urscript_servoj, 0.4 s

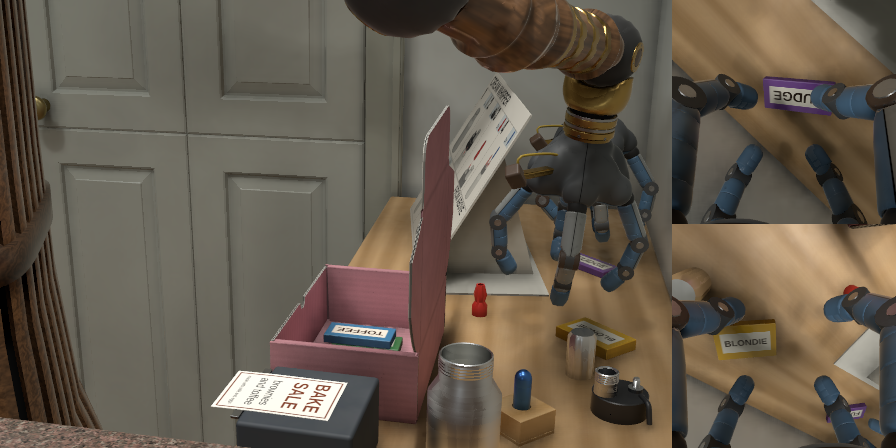R joints 46 53 -100 85 61 -76 -24, 644 -157 93, -6 13 -99, 37 92 10, 104, tips 0 -62 179, 62 0 179, 0 62 178, -62 0 179. L joints 20 53 -82 50 66 -60 7, 810 78 66, 9 -24 -97, -92 35 -18, 75, tips 0 48 178, 47 0 178, 0 -47 178, -47 0 178. Torso joints 575. Base. Camera 188 -1175 494, 15 94 -30, 99 -16 0
servoj([0.7962, 0.9203, -1.7417, 1.4889, 1.0617, -1.3281, -0.4107]) # right
rq_move(119) # right
set_thumb([0.000, -0.062, 0.179]) # right
set_index([0.062, 0.000, 0.179]) # right
set_middle([0.000, 0.062, 0.178]) # right
set_ring([-0.062, 0.000, 0.179]) # right
servoj([0.3466, 0.9294, -1.4349, 0.8696, 1.1541, -1.0525, 0.1177]) # left
rq_move(158) # left
set_thumb([0.000, 0.048, 0.178]) # left
set_index([0.047, 0.000, 0.178]) # left
set_middle([0.000, -0.047, 0.178]) # left
set_ring([-0.047, 0.000, 0.178]) # left
set_torso([0.575])
set_base([0.000, 0.000, 0.0000])

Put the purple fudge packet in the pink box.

servoj([0.2553, 0.8945, -1.4013, 0.7408, 1.1564, -0.9753, 0.0737]) # left
rq_move(152) # left
set_thumb([0.000, 0.049, 0.179]) # left
set_index([0.050, 0.000, 0.179]) # left
set_middle([0.000, -0.050, 0.179]) # left
set_ring([-0.050, 0.000, 0.179]) # left
set_base([0.000, 0.000, 0.0002])
